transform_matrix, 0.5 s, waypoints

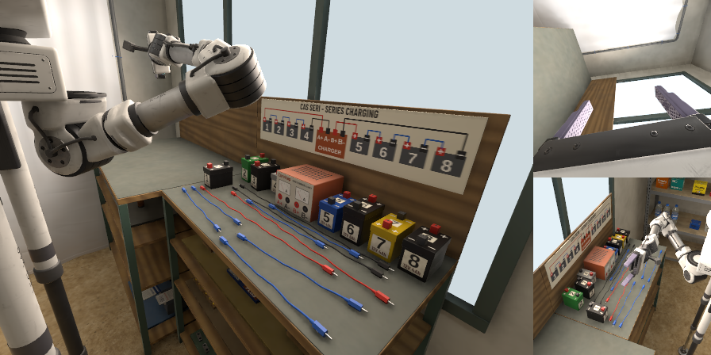R 512 367 503, 16 99 0, -9 2 100, 110. Base. Camera 236 -636 410, 59 74 -33, 79 -61 4
matrix: -0.983 -0.094 0.157 0.512 0.156 0.018 0.988 0.367 -0.095 0.995 -0.003 0.503; gripper: 0.110
base: 0.000 0.000 0.000

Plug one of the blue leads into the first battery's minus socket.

matrix: -0.367 0.866 0.340 0.559 0.373 -0.198 0.906 0.280 0.852 0.460 -0.250 0.513
